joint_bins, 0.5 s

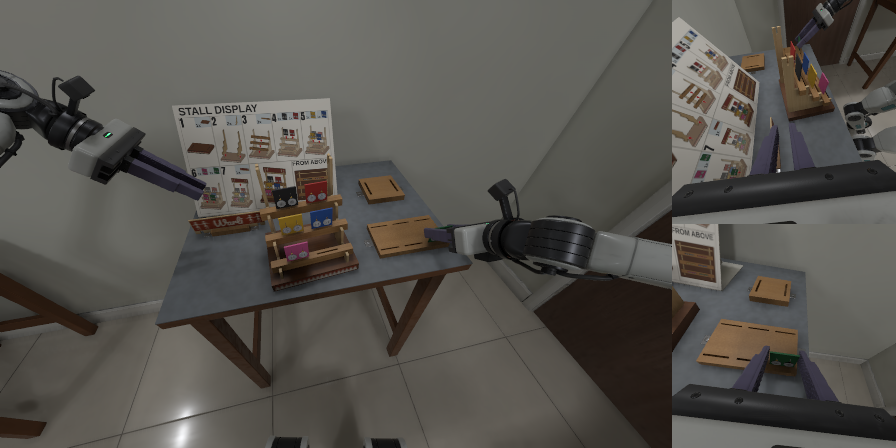R joints 87 70 -103 124 -145 47 65, 545 -256 849, 73 16 -66, 21 -98 0, 53. L joints 69 57 -45 72 -68 92 -61, 545 301 972, 15 -69 -70, -98 -22 0, 20. Torso joints 277. Base. Head 1 44. Camera 152 1 1250, 72 1 -69, 1 -100 0

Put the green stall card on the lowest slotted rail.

128 128 128 128 128 128 128 71 128 128 128 128 128 128 128 39 128 128 128 128 128 128
